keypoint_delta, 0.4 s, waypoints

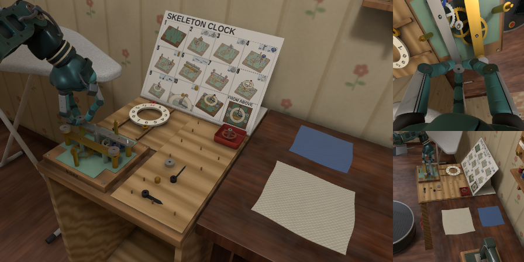R -253 423 615, 0 100 4, -97 1 -25, 18, tips 0 -17 152, 15 9 152, -16 9 152. Base. Camera 1263, 5 58 81, 100 -9 0

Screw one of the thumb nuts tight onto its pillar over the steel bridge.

R500500501481501477517499524t500511495i486492492m513492493 B500500500
